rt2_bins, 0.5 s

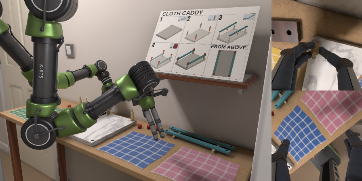R 359 -371 172, 34 -6 -94, -61 -77 -17, 126, tips 0 -75 146, 12 74 147, -12 74 147. L 649 105 68, 1 6 -100, 12 -99 -6, 5, tips 0 11 144, 12 -13 146, -12 -9 146. Base. Camera -332 -792 501, 79 56 -24, 58 -81 1

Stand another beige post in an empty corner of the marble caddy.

0 128 128 128 128 128 128 0 128 128 128 128 128 128 128 128 128 128 128 127 128 128 128 255 128 136 133 128 120 133 128 121 132 128 128 128
